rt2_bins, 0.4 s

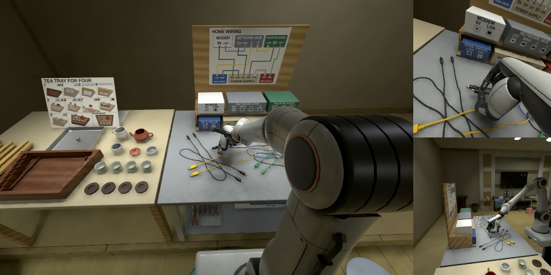R 623 63 35, 7 29 -95, 97 -22 1, 0, tips 25 51 154, 26 81 157, 9 63 90, -14 60 81, -31 59 73. Base. Head -2 42. Camera 25 154 651, 74 -3 -67, -3 -100 0

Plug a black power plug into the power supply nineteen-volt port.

0 129 103 157 129 127 91 255 128 131 127 129 125 126 128 128 128 128 128 127 128 128 127 128 128 128 128 128
